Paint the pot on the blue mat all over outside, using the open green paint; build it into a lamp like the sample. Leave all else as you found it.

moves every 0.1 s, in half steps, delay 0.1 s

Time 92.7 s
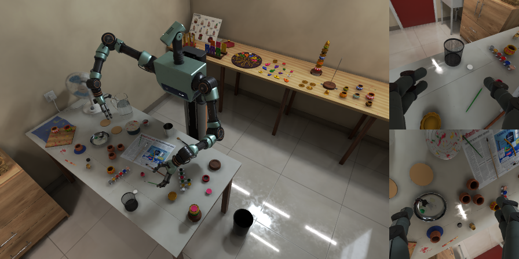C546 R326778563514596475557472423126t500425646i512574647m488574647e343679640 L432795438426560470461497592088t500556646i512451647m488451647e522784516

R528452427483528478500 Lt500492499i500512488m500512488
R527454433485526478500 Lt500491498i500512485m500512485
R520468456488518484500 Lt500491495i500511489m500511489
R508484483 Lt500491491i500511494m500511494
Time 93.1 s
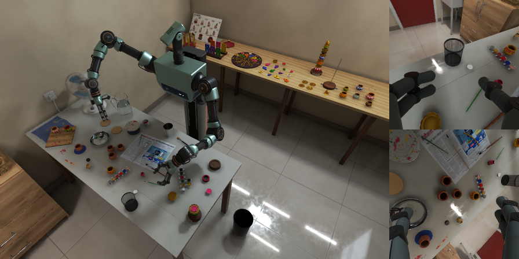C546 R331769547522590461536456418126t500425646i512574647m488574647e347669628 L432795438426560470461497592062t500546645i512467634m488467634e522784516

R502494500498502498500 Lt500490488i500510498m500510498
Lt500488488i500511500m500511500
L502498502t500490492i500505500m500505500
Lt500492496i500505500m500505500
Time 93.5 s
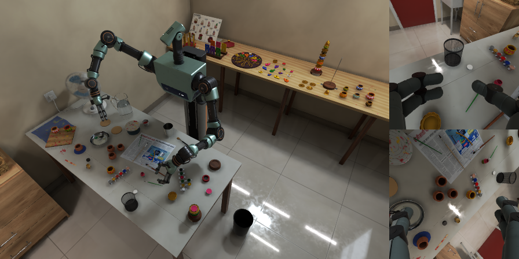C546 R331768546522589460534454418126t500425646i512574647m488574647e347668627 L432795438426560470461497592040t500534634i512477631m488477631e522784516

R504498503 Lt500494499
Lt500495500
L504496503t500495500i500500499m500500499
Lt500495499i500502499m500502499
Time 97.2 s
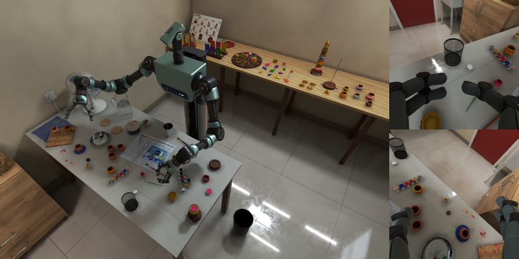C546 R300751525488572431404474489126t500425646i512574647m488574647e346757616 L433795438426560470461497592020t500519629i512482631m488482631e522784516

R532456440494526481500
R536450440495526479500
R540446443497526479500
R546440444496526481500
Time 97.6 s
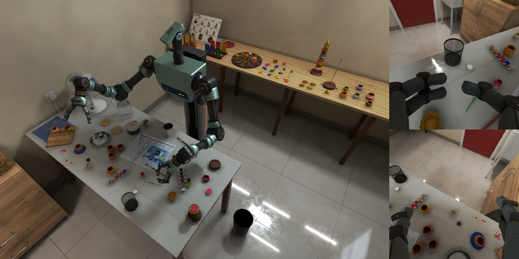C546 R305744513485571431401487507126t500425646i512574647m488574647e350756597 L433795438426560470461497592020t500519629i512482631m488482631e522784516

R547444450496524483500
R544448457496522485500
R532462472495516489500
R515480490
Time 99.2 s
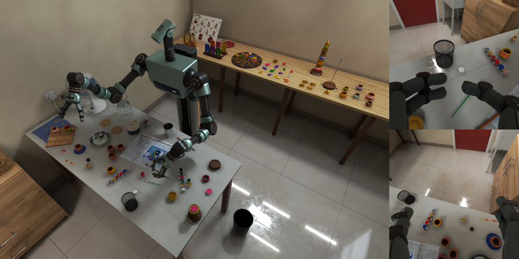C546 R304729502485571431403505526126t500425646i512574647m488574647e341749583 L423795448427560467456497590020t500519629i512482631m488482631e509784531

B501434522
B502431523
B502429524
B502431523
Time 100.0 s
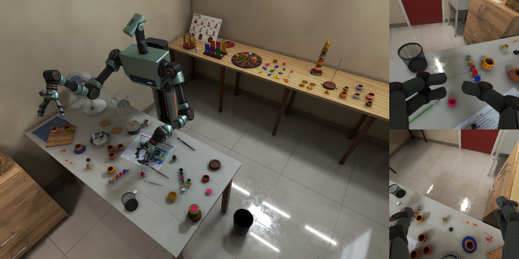C546 R271728510495571430401505512126t500425646i512574647m488574647e296749595 L396795473433560457444497583020t500519629i512482631m488482631e469784566

B501451517
B500458515
B500465512
B500473509
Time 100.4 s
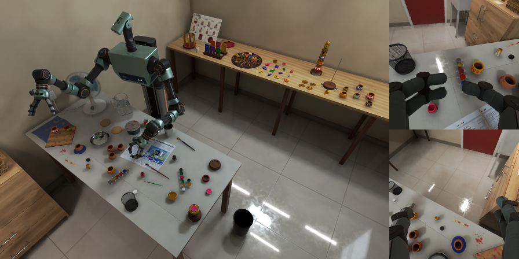C546 R256729513499571430400505507126t500425646i512574647m488574647e278749598 L383795482435560453440497580020t500519629i512482631m488482631e452784579

B500482506
hold
hold
hold
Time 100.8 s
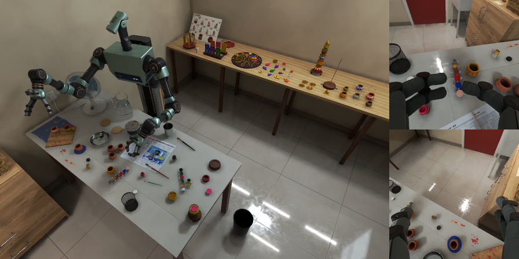C546 R251729513500571430400505505126t500425646i512574647m488574647e271749599 L379795485436560452438497579020t500519629i512482631m488482631e446784583

hold
hold
hold
hold
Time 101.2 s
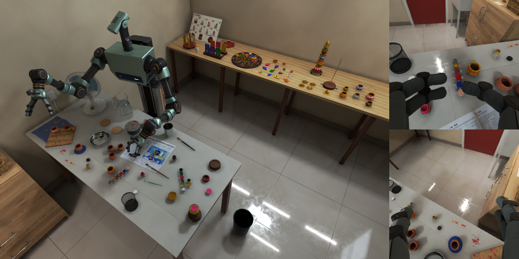C546 R253728513500571430400505505126t500425646i512574647m488574647e271749599 L380795484436560452438497579020t500519629i512482631m488482631e446784583

hold
hold
L504502503502496500500
L506504503506490501500
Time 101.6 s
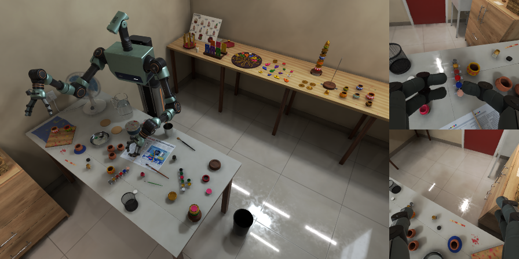C546 R252728513500571430400505505126t500425646i512574647m488574647e271749599 L380795484436560452438497579020t500519629i512482631m488482631e446784583

L512510504510482499500
L516516504516476500500
L518520504518472500500
L520522505518468500500
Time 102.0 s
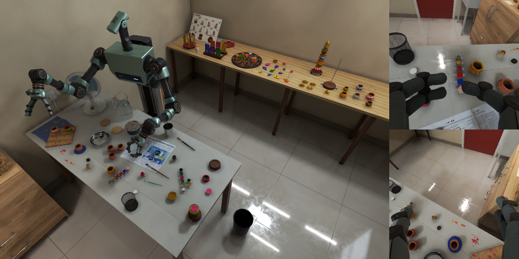C546 R252728513500571430400505505126t500425646i512574647m488574647e271749599 L382798485442564450429491570020t500519629i512482631m488482631e446784584

L520522503520468501500
L520520503520468501500
L520520503520468499500
L520522505518468498500
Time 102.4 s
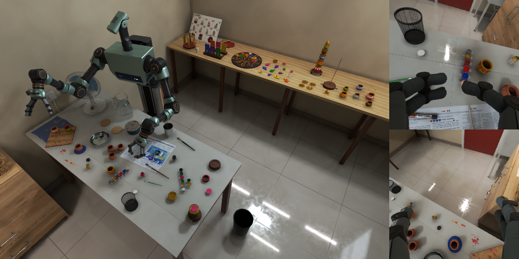C546 R252728513500571430400505505126t500425646i512574647m488574647e271749599 L386802485452570447417483553020t500519629i512482631m488482631e443786586

L520522503520468501500
L520522503520468501500
L520520503520468499500
L518520502518468498500
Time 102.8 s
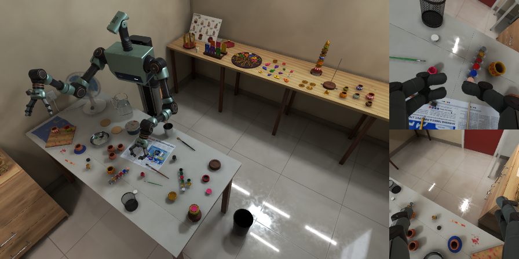C546 R252728513500571430400505505126t500425646i512574647m488574647e271749599 L391808485466579449406476525020t500519629i512482631m488482631e439787585

L518520502518468500500
L520522503520468501500
L520522503520470501500
L520520501520470501500
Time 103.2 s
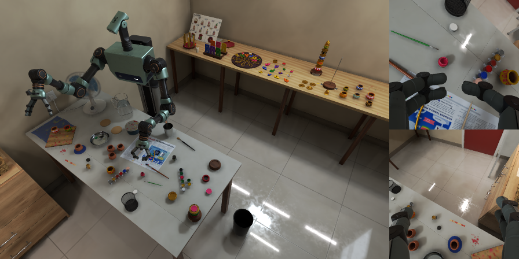C546 R252728513500571430400505505126t500425646i512574647m488574647e271749599 L395813485478586454403475499020t500519629i512482631m488482631e435786583

L520522501520468499500
L520522503518468498500
L520522503518468500500
L520520501520468501500
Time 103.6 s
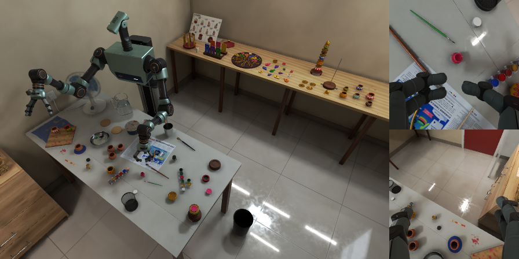C546 R252728513500571430400505505126t500425646i512574647m488574647e271749599 L400819485488592464407477473020t500519629i512482631m488482631e432785580

L520520501520468501500
L520522501520470501500
L520522503520470499500
L520520501518468498500
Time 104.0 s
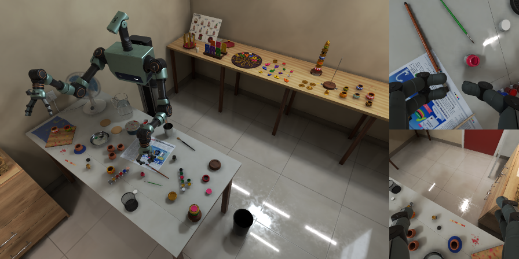C546 R252728513500571430400505505126t500425646i512574647m488574647e271749599 L404824486495597476416483449020t500519629i512482631m488482631e430782575

L520522501518468500500
L522522501520468501500
L520520501518470500500
L518518502516474500500
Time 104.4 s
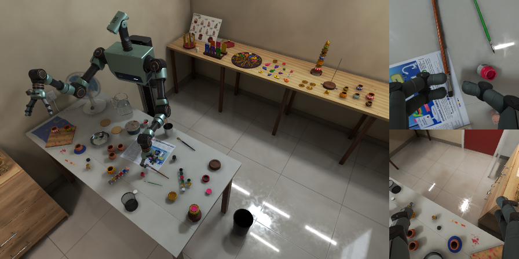C546 R252728513500571430400505505126t500425646i512574647m488574647e271749599 L408828486499599488429490431020t500519629i512482631m488482631e429778569

L514514502512480500500
L510508501508486499500
hold
hold
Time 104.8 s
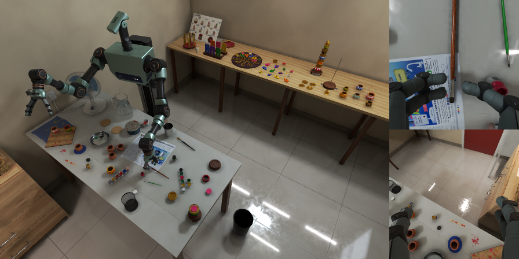C546 R252728513500571430400505505126t500425646i512574647m488574647e271749599 L411833486500600499442499419020t500519629i512482631m488482631e428775564

hold
hold
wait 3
L499514506
L499532508
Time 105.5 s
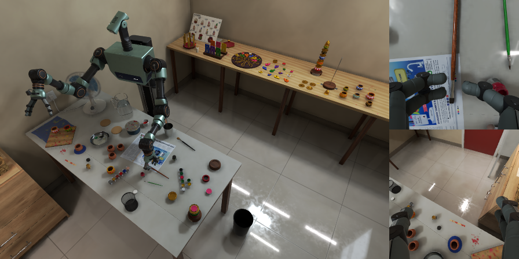C546 R252728513500571430400505505126t500425646i512574647m488574647e271749599 L412833486500600500443500418020t500519629i512482631m488482631e428775564

L501540506
L501538504500498500500
L500530502
L500518502
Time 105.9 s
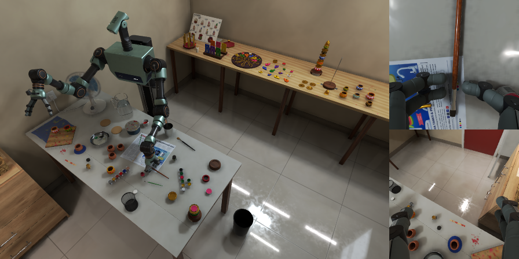C546 R252728513500571430400505505126t500425646i512574647m488574647e271749599 L412842487500600500444500417020t500519629i512482631m488482631e427775565

L500508502
L501506504
hold
hold
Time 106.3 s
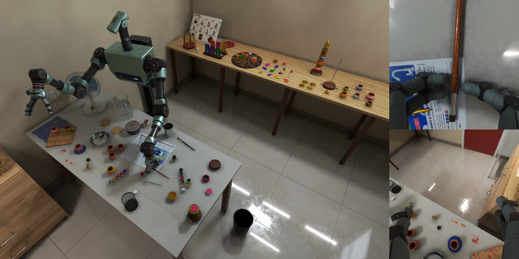C546 R252728513500571430400505505126t500425646i512574647m488574647e271749599 L412843487500600500444500417020t500519629i512482630m488482630e426775564

R505526507506502499500t500504500i500496500m500496500 Lt500496501i500504501m500504501
R508556513512506500500t500512500i500488500m500488500 Lt500495501
R512580518516508498500 Lt500500501i500505500
R514590518519508496500t500510499i500489499m500489499 Li500505500m500505500
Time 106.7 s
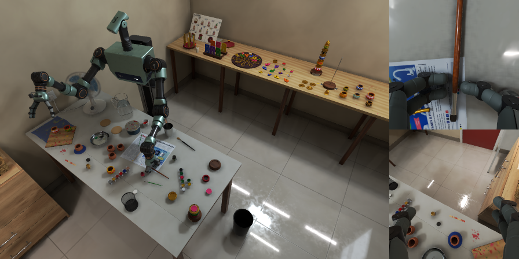C546 R253735514499574433400505507122t500429646i512569647m488569647e273752600 L412843487500600500444500417017t500518630i512483631m488483631e426775564

R515598520523510497500t500507499i500489499m500489499 Lt500502500i500505500m500505500
R513596522522510499500t500506500i500489500m500489500 Li500505500m500499500
R515600522522510499500t500506500i500488500m500488500 Li500505500m500499500
R515600522522510499500t500506500i500487500m500487500 Li500505500m500498500
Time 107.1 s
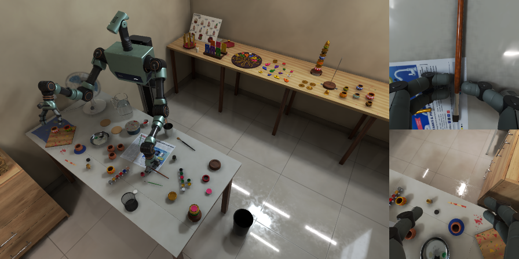C546 R256758520496584447401505516094t500442645i512553646m488553646e278762604 L412843487500600500444500417014t500519629i512488630m488486630e426775565

R513598522523510497500t500507500i500489500m500489500 L500504502i500505500
R513598522523510497500t500508500i500495500m500495500 L499500504i500505501
R513598522525510497500t500509500i500497500m500497500 L501496504
R513600522525510497500t500509500 L502490502i500505500
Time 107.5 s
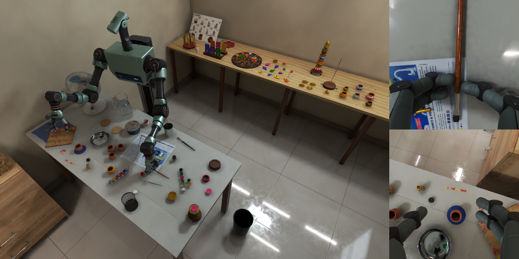C546 R258777524494591460403504523077t500448646i512542646m488542646e285770608 L411843487500600500444500417012t500518629i512493630m488486630e426775565

R511596522525510495500t500501500i500496500m500496500 L502482502i500505500
R511596524527510496500t500510500i500488499m500488499 L499472504t500495498i500503498m500502499
R511598524527510494500t500503500i500499500m500499500 L500452502t500488494i500507495m500508496
R509594521527510494500t500511499i500495500m500495500 L506432501500502500500t500493500i500502500m500504500
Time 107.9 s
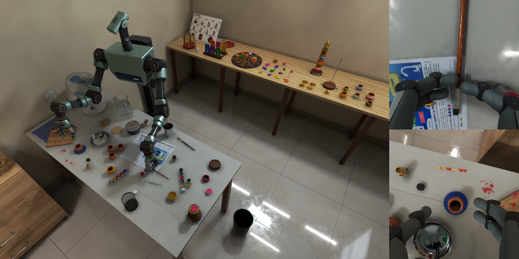C546 R261802529496598481405502532061t500457646i512536646m488536646e290774609 L412839487500600500444500417008t500517629i512498630m488486630e427776565

R507590521527508494500t500499500i500506501m500506501 L523420497500502498500t500496501i500497501m500503501
R508576519523506495500 L536424499499502496500t500498503m500502502
R507544511i500505500m500505500 L528448500t500497501m500503501
R503512506504500499500 Lt500496501m500504501
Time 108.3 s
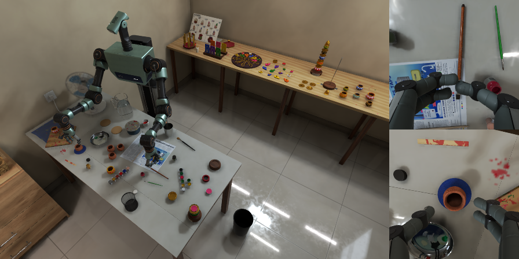C546 R263820533500600500407500537063t500459646i512539647m488539647e292773608 L417823486502600499443500418000t500510629i512497630m488490630e431774564

R499500504500500500500 Lt500496500m500505500
R498498502 Lt500497498i500503499m500502499
L500498502t500491493i500508495m500507495
Lt500485489i500513492m500511492
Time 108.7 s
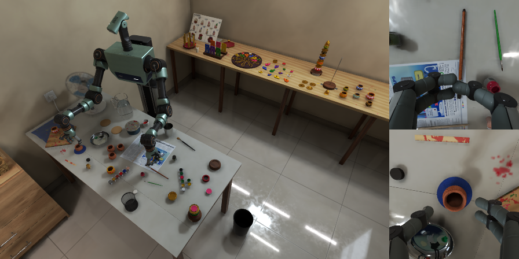C546 R263821533500600500407500537065t500458646i512541647m488541647e292773608 L417823486502600499443501418000t500506629i512496630m488494630e433774564

R502496502 Li500512492m500511493
R502494502 Lt500492495i500508496m500506497
R499496504 Lt500498498i500503498m500502499
Lt500501501i500499500m500499501
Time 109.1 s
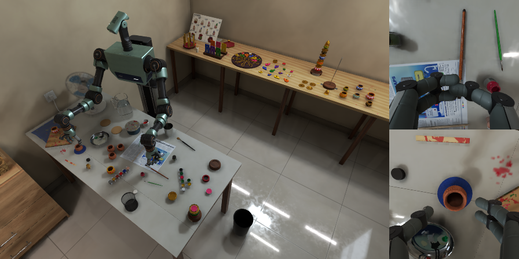C546 R263820533500600500407500537065t500458646i512541647m488541647e292773608 L417823486502600499443500418000t500502626i512499629m488497628e433774564

Lt500504502i500497501m500497502
hold
R500508502
R500526502
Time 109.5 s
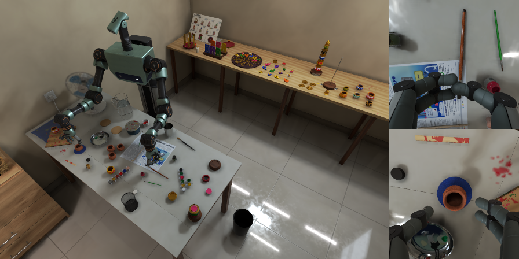C546 R263820534500600500407500537065t500458646i512541647m488541647e292773608 L417823486502600499443501418000t500505628i512496630m488495629e433774564

R500538502
R500542502
R500538502 Lt500499500i500501500
R500526502 Lt500494496i500506497m500505497
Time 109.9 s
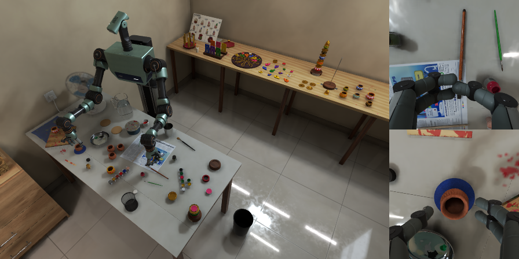C546 R263828533500600500407500537065t500458646i512541647m488541647e292773608 L417823486502600499443501418000t500506628i512496630m488495630e433774564

R502512502 Lt500488491i500511493m500510493
Lt500491494i500508495m500508495
R500500502 Lt500496498i500504498m500503499
Lt500501501i500499500m500499501
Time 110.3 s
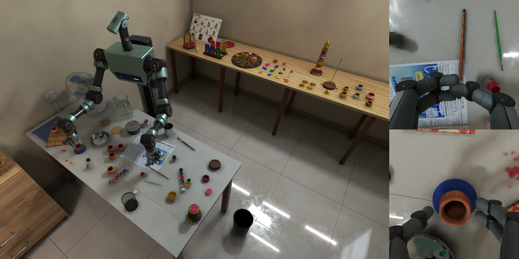C546 R263832534500600500407500537065t500458646i512541647m488541647e292773608 L417823486502600499443501418000t500502626i512499629m488497628e433774564

Lt500503502i500498501m500497502
R500496502 Lt500503501
Rt500504500i500496500m500496500 L498496502
Rt500505500i500495500m500495500 L492492501496504501500
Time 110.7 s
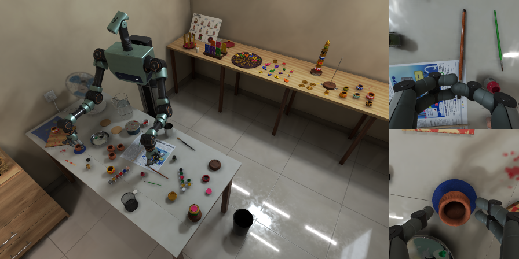C546 R263832533500600500407500537065t500458646i512541647m488541647e292773608 L417823486502600499443501418000t500505628i512497630m488495630e433774564

Rt500505500i500495500m500495500 L484486500492508501500
Rt500505500i500495500m500495500 L468478496486514500500m500501500
Rt500505500i500495500m500495500 L455468492480522501500
Rt500505500i500495500m500495500 L445462491475526503500
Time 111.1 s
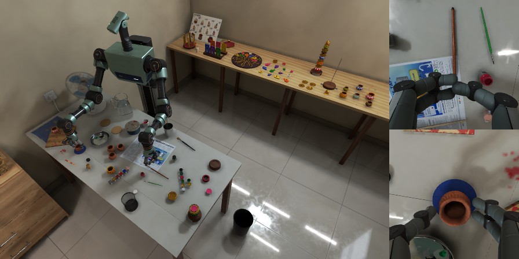C546 R263832533500600500407500537054t500464646i512536647m488536647e292773608 L412819485501600491436494423000t500506628i512497630m488495630e431776565

Rt500505500i500495500m500495500 L443460490475528503500t500499500
Rt500505500i500495500m500495500 L445460491475526503500
Rt500505500i500495500m500495500 L445462491473526502500
Rt500506500i500495500m500495500 L445462489473526502500t500499501i500501500
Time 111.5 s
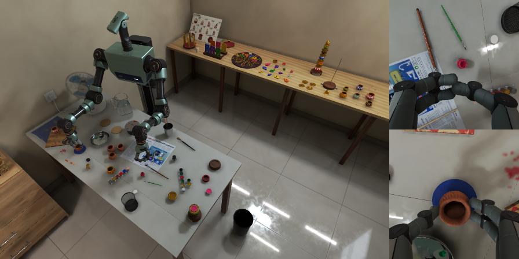C546 R263832533500600500407500537044t500469646i512531647m488531647e292773608 L401812482496597475424481438000t500505628i512496630m488495630e427779569

Rt500501500i500495500m500499500 L445462489475528503500
Rt500504498i500497499m500497499 L443460490473528502500
Rt500510497i500493498m500493498 L445462491473526502500
R502490502t500516495i500490497m500489497 L445460489473526502500
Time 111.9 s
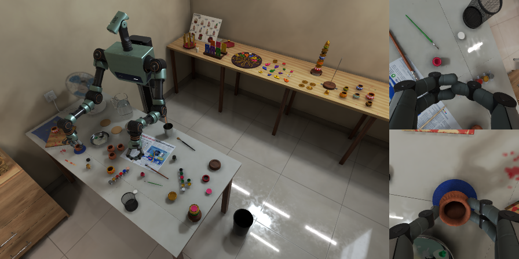C546 R263832533500600500407500537041t500471646i512528647m488529647e292773608 L389804479488590459414470459000t500505629i512496630m488495630e421781573

R502480502t500516495i500489497m500489497 L445460489473528502500
R502460500i500488497m500488497 L445462489475528503500
R504440497498498498500 L445462489475526503500
R516430484491494495500i500487497 L445460489473526502500
